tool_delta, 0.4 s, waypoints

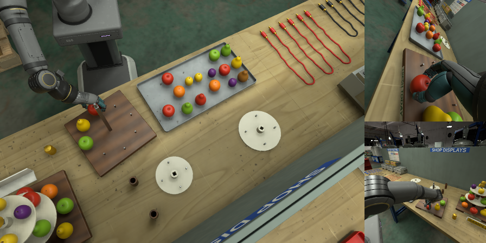R -286 852 403, -1 100 -3, 100 1 0, 43, tips 13 10 105, 18 66 105, 3 65 105. Base. Camera 909, 6 92 38, 100 -6 0

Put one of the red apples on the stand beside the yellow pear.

R500500501500500500506t500497500i501504500m499504500
